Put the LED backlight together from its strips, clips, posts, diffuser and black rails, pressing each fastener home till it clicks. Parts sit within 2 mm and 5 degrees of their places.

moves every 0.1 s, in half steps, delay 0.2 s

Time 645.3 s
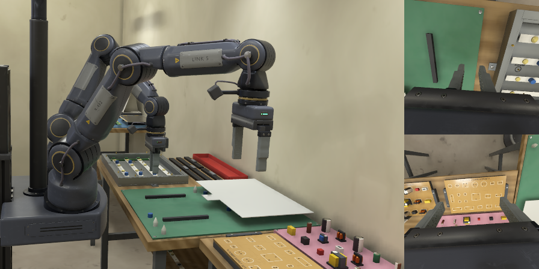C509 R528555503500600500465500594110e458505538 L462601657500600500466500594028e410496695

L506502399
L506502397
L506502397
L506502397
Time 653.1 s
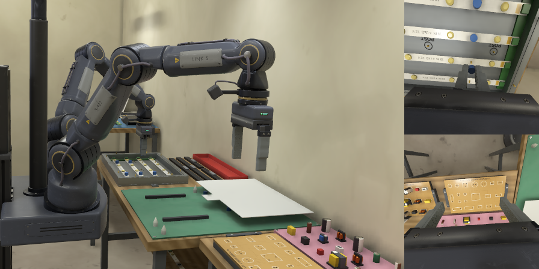C509 R528555503500600500465500594110e459505538 L440607756500600500466500594014e390503717

L498516500
L500512500
L498508501
hold
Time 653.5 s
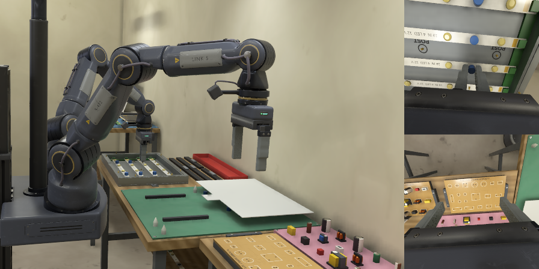C509 R528555503500600500465500594110e458505538 L440612756500600500466500594014e391504719

hold
L498500501500500500510
L498500501500500500508
hold
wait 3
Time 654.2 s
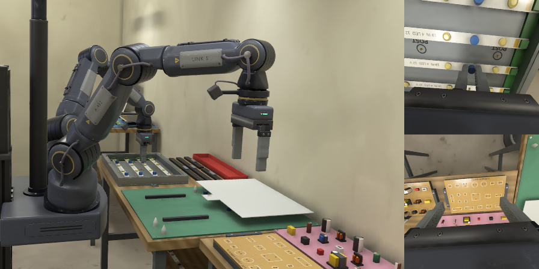C509 R528555503500600500465500594110e458505538 L441613756500600500466500594014e392505720

hold
hold
L499496498
L499488498
L498478500
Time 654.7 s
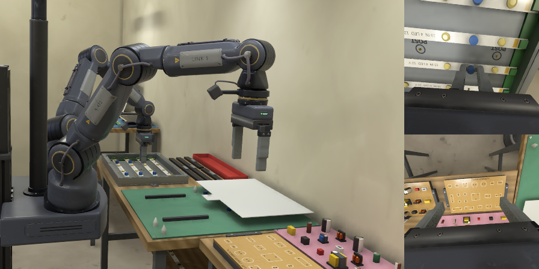C509 R528555503500600500465500594110e458505539 L440614756500600500465500594022e392505720

L498480500
L498490500
hold
L500498500500500500479
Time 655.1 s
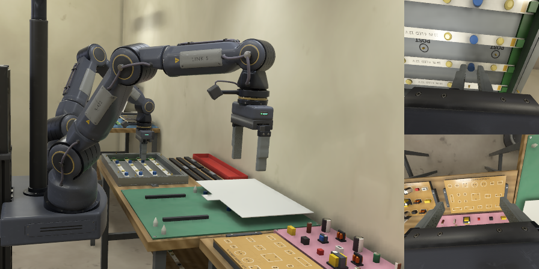C509 R528555503500600500465500594110e458505538 L440610756500600500466500594022e391504718

hold
hold
hold
hold
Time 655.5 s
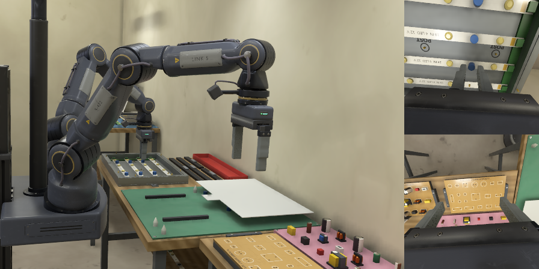C509 R528555503500600500465500594110e458505538 L440610756500600500466500594022e391504718

hold
L498500501
L498506501
L498510500
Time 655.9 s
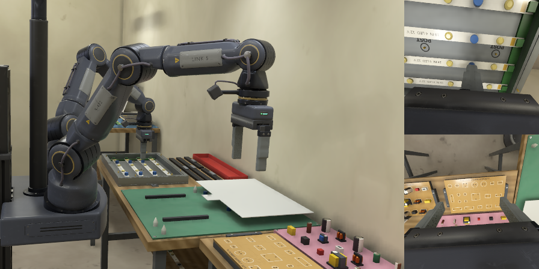C509 R528555503500600500465500594110e458505538 L440610756500600500466500594000e391504718

hold
L498502500
hold
hold
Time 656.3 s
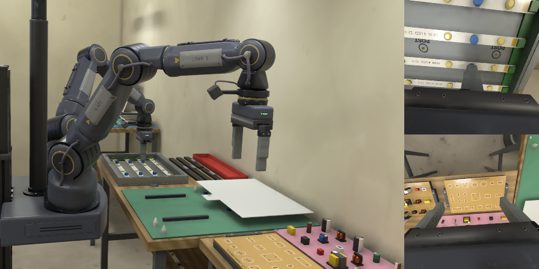C509 R528555503500600500465500594110e459505538 L440611756500600500466500594000e391504719

L498504500
L498508500
L498514500
L498518500
L498522500
L498522500
L498524500
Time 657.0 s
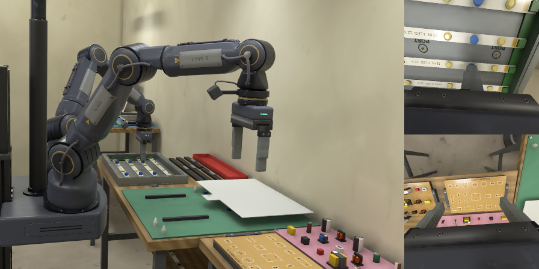C509 R528556503500600500465500594110e459505538 L440612756500600500466500594000e391504719

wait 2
R496500516500500500468 L498504500
R495506532 L498482500
R489516555 L498454500
R484526574 L496434499
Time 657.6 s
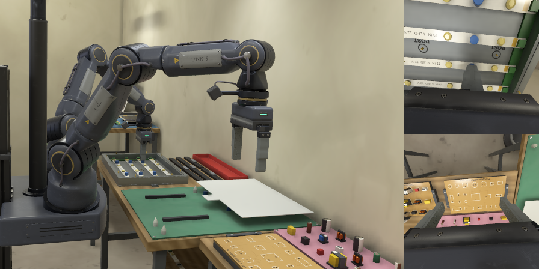C509 R528556504500600500465500594110e458504539 L440612756500600500466500594000e392504719

R482530592500500498500 L496444499
R482532601 L498466500
R481536605 L500484500
R482536603
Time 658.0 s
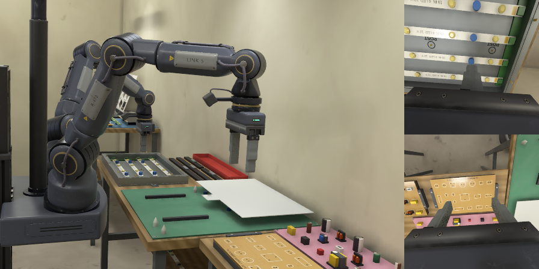C509 R525561519500600500465500594078e451498543 L440601756500600500466500594000e388501715

R481536605
R482536603
R482534601
R484536603
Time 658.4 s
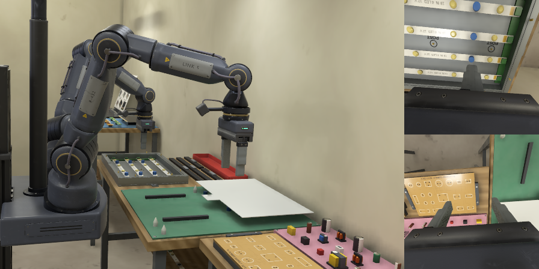C509 R522569542500600500465500594078e445494546 L440599756500600500466500594000e388500714

R484536603
R481536605
R482536603500502500500
R482536601
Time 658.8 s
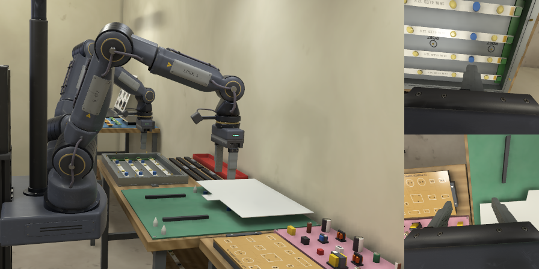C509 R519577565500600500465500594078e445494549 L440599756500600500466500594000e388500714

R484536603
R482536603502500500500
R482536603
R482536601
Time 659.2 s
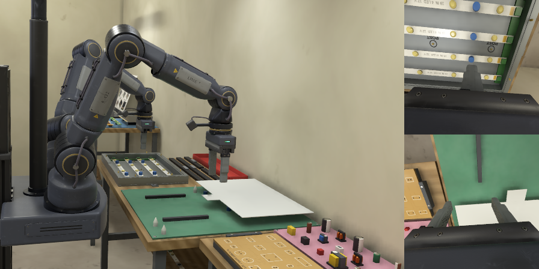C509 R515585587500600499466501594078e451494555 L440599756500600500466500594000e388500714

R483538599
R485540589e538522546
R489548563
R493556537
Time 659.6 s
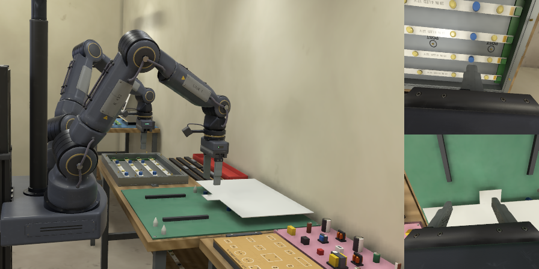C509 R512594609500600500466500594078e459497565 L440599756500600500466500594000e388500714

R497548514
R498534501
R499516498
hold
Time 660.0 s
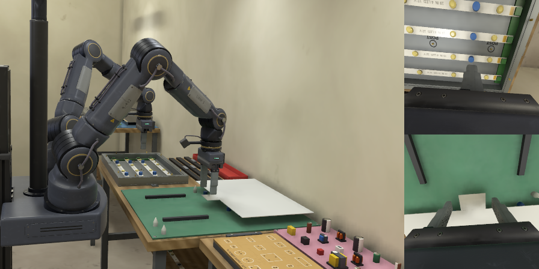C509 R510605619500600500466500594078e465502572 L440599756500600500466500594000e387500714

hold
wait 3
R501500496 L499498496
R501500494
L500498498
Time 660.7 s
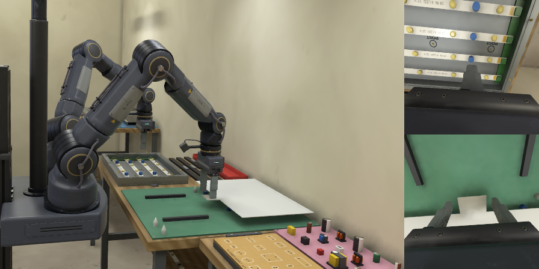C509 R510607619500600500466500594078e466502573 L440599756500600500466500594000e387500714

hold
hold
R496504501
R491510502
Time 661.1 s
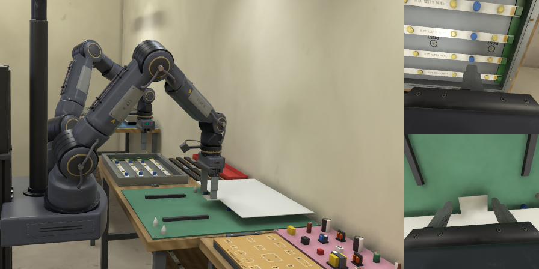C509 R510607619500600500466500594078e466502573 L440599756500600500466500594000e388500714

R493518503
R496524499
R499516498
hold
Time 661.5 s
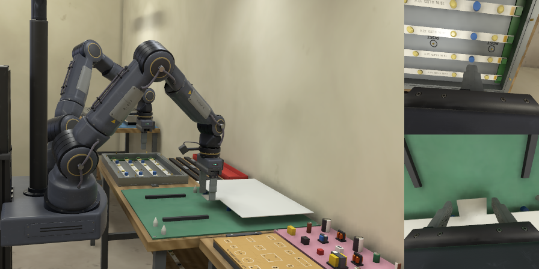C509 R509609619500600500466500594078e467503574 L440599756500600500466500594000e388500714

hold
R498498500500500500460
R498498500500500500460
R500500500500500500460
hold
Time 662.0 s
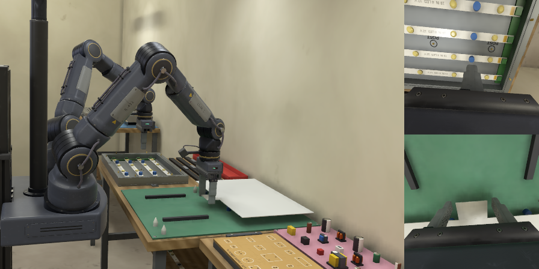C509 R509612619500600500466500594078e468504574 L440599756500600500466500594000e388500714

R499500498500500500460
R499498498500500498490
R499498498500500498490
R499498498500500500490
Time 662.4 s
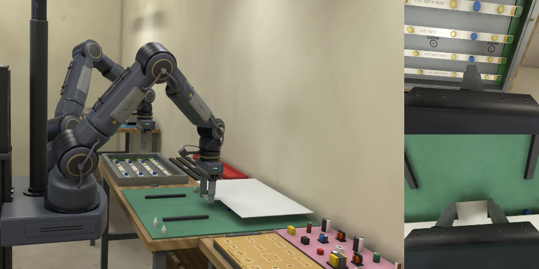C509 R509612619500600500466500594059e468504574 L440599756500600500466500594000e388500714

hold
hold
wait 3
R500480498
R499456498
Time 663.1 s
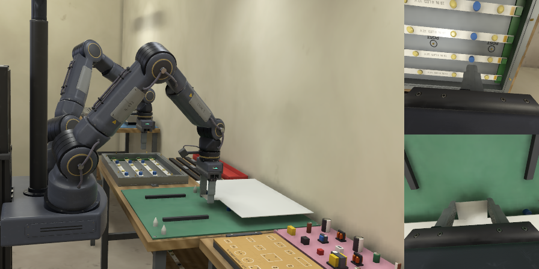C509 R509612619500600500466500594059e468504574 L440599756500600500466500594000e388500714

R499432494
R502414484
R504408464
R505418444
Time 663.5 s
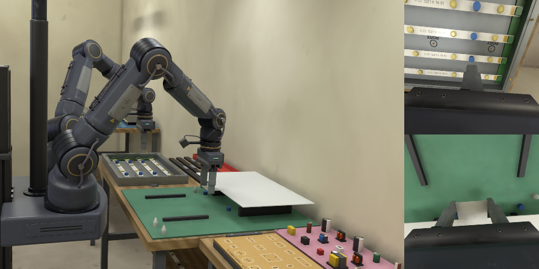C509 R509601618499600499466500594059e465501572 L440599756500600500466500594000e388500714

R509450418 L499498498
R514478398
R514492390
R513494386
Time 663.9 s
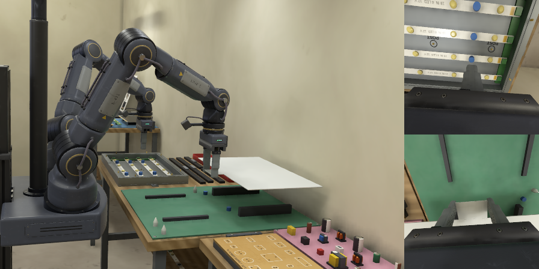C509 R511587604499600500465500594059e455496562 L440599756500600500466500594000e388500714

R512494390
R514494388
R514494390
R512494388
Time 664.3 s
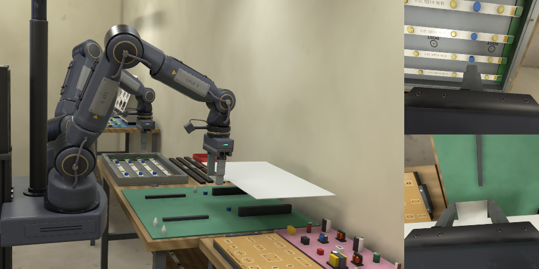C509 R514586580499600500465500594059e449494553 L440599756500600500466500594000e388500714

R512494390
R512494390
R514492390500500498500
R512492388
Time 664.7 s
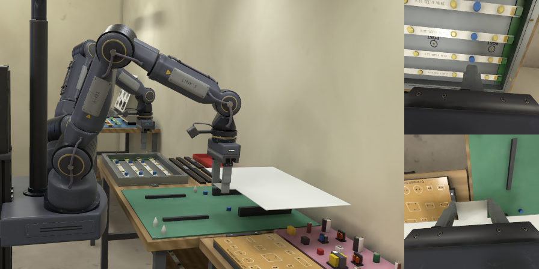C509 R517586556499600500465500594059e446495548 L440599756500600500466500594000e388500714

R512494390
R511494392
R513494392
R514494390
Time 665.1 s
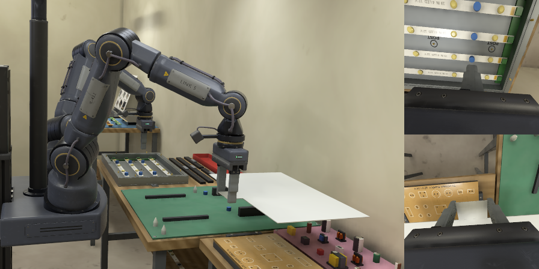C509 R520585532499600500465499594059e448496545 L440599756500600500466500594000e388500714

R512492390
R511492394
R512494398
R510496408
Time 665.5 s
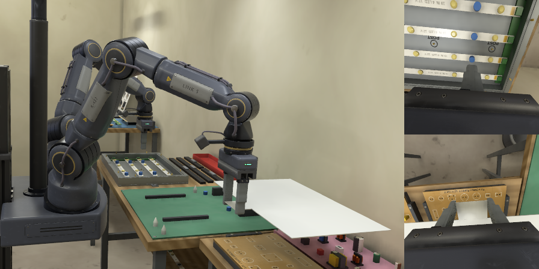C509 R522584512499600500465499594059e454501540 L441599756500600500466500594000e388500714

R507496434
R505494462
R502494482
R499496496
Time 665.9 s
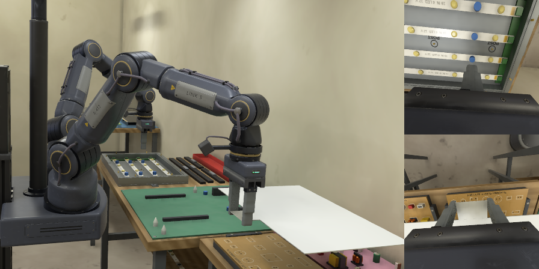C509 R524583492499600500465499594059e460509534 L441599756500600500466500594000e388500714

R498498501501498496500
hold
hold
hold
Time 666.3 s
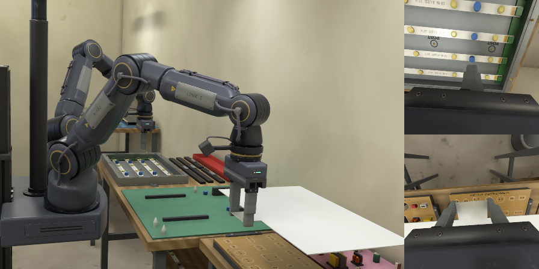C509 R525583490500600500465500593059e461510533 L441599756500600500466500594000e388500714

hold
R499496504
hold
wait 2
L504500491500500500528
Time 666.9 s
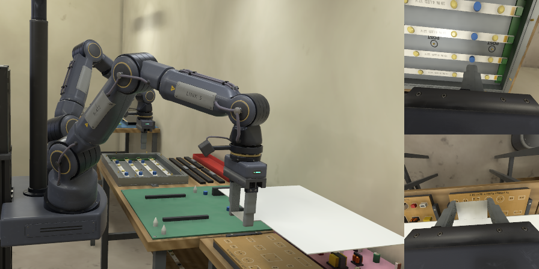C509 R525583490500600500465500594059e461510533 L441599756500600500466500594000e388500714

L514500477
L529500454
L542502434
L549502421
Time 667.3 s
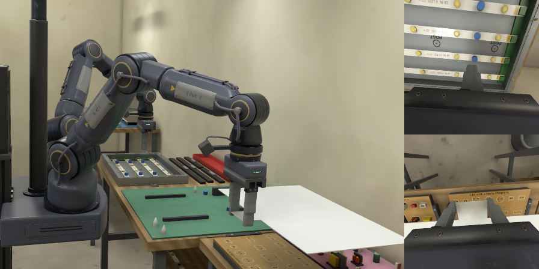C509 R525583490500600500465500594059e461510533 L442599753500600500466500594002e388500714

L556502412
L558502411
L558502411
L557504409
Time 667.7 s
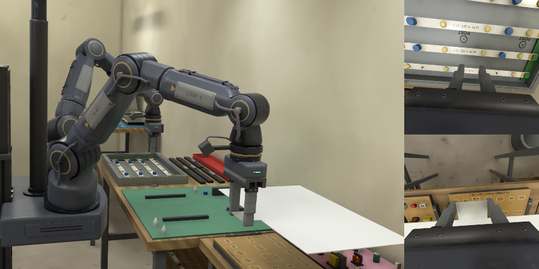C509 R525583490500600500465500594059e461510533 L453600737500600500465500594028e392499711

L559502409
L558502411
L558502413
L559502409e556514489
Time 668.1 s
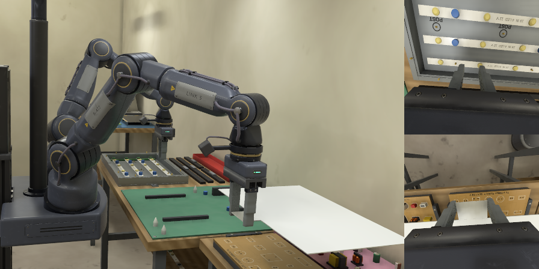C509 R525583490500600500465500594059e461510533 L466601717500600500466500594028e401499708

L558502411
L558502413
L559502409
L558502411
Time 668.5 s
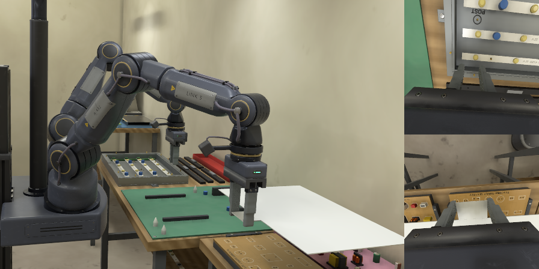C509 R525583490500600500465500594059e461510533 L479601698500600500465500594028e412502705

L558502411
L556502412
L556502411
L558504411
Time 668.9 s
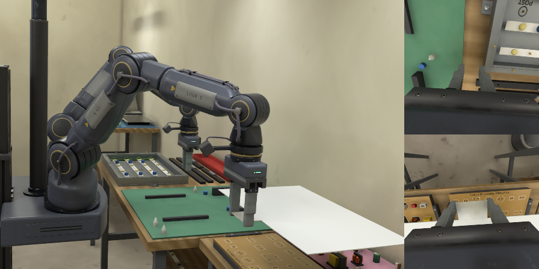C509 R525583490500600500465500594059e460510533 L492602678500600500465500594028e426506697

L554508418
L539522437
L526538459
L513540480
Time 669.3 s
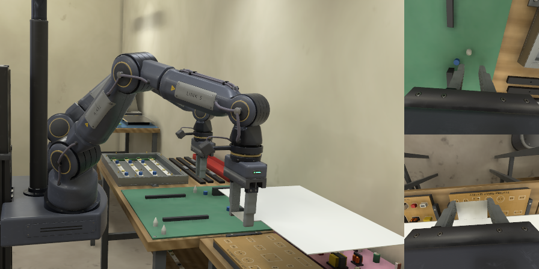C509 R525583490500600500465500594059e460510533 L504603661500600500465500594028e439512686

L504530493
L498514501
hold
hold
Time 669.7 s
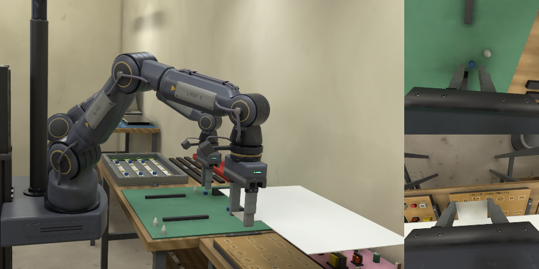C509 R525583490500600500465500594059e460509533 L509611653500600500466500594028e444517681

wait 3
L497498503
hold
hold
L496498501
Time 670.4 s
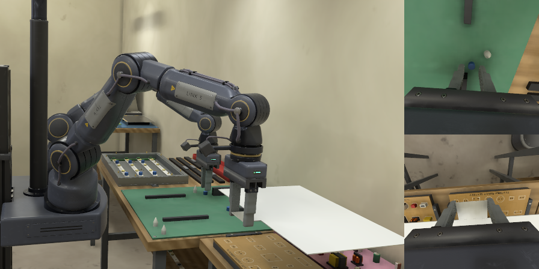C509 R525583490500600500465500594059e460510533 L509612653500600500466500594028e444518682

hold
L498500501
L498506501
L498514500e507512504
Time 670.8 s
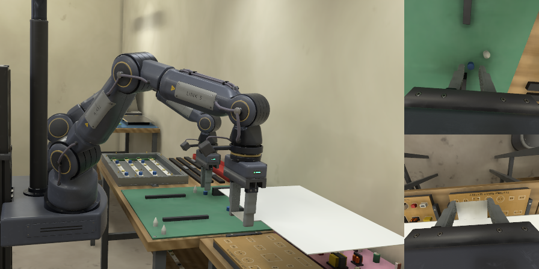C509 R525583490500600500465500594059e460510533 L509612653500600500466500594028e444517682

L498518500
L498516500
L498508500
hold
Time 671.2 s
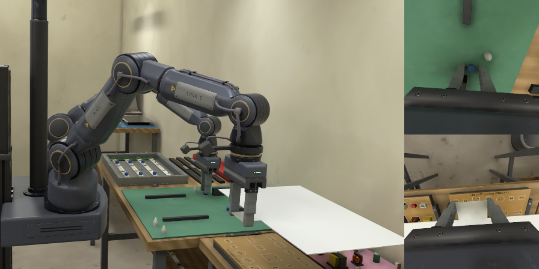C509 R525583490500600500465500594059e460510533 L509615653500600500466500594028e445519682

L498500501
L498500501500500500472
hold
hold
hold
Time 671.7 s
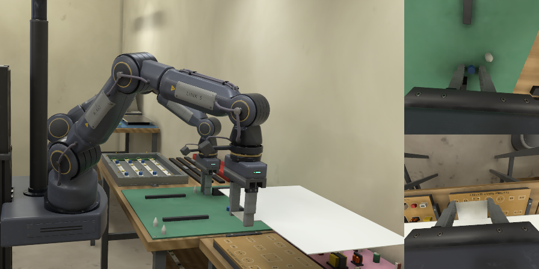C509 R525583490500600500465500594059e460510533 L509616653500600500466500594028e446520682

hold
hold
hold
hold
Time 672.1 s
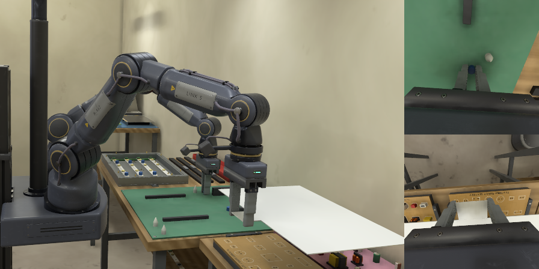C509 R525583490500600500465500594059e460510533 L509616653500600500466500594014e446520682

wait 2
L498490501
L498480501
L498468500
L495456503
L491440512
L481432526
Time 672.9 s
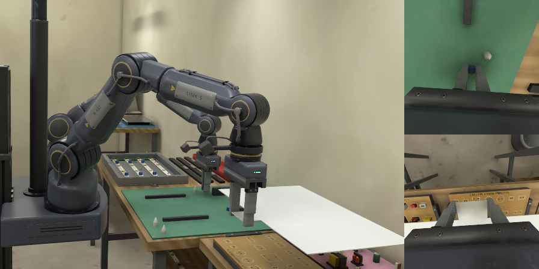C509 R525583490500600500465500594059e460510533 L509612653500600500466500594014e445518682

L465452551
L451478575
L444496588
L442502587
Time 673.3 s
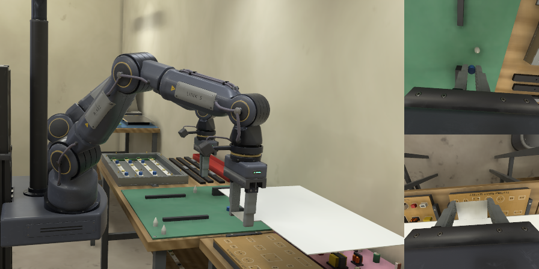C509 R525583490500600500465500594059e460510533 L505600659500600500466500594014e437511686

L442506587
L443506585e450486546
L445504584
L445504586
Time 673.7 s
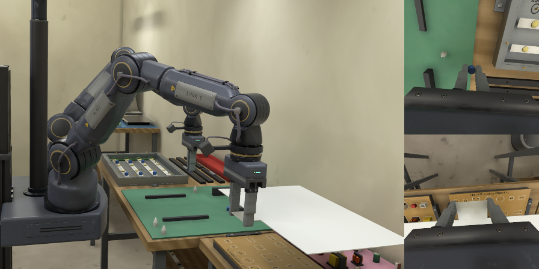C509 R525583490500600500465500594059e460510533 L495601675500600500466500594014e426506696

L442504587
L445504584
L449504576
L455504568
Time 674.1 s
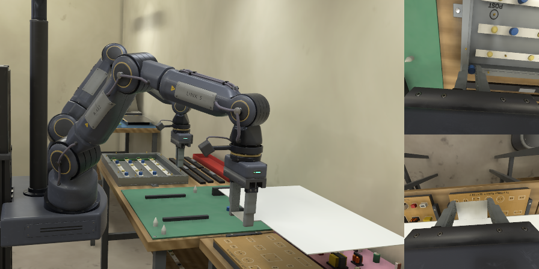C509 R525583490500600500465500594059e461510533 L481602696500600500466500594014e414503704

L468502548
L480502530
L490500514
hold
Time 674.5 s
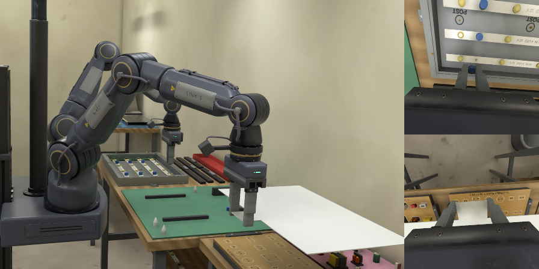C509 R525583490500600500465500594059e461510533 L473603709500600500465500594014e407501708

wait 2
L498500501
hold
L498502501
hold
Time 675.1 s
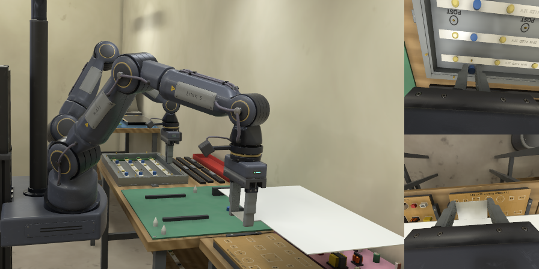C509 R525583490500600500465500594059e461510533 L472603711500600500466500594014e406501709

hold
hold
L498508501
L498518501
L498528501
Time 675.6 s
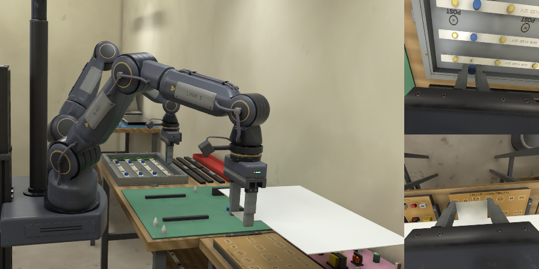C509 R525583490500600500465500594059e461510533 L472604711500600500466500594014e406501709

L498534500
L498530500
L498522501
L498516501
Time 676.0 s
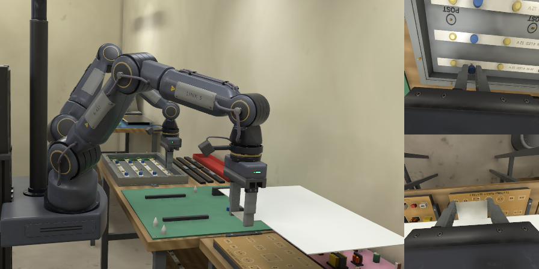C509 R525583490500600500465500594059e461510533 L472609711500600500465500594014e409503710

L498512501
L498508501
hold
hold
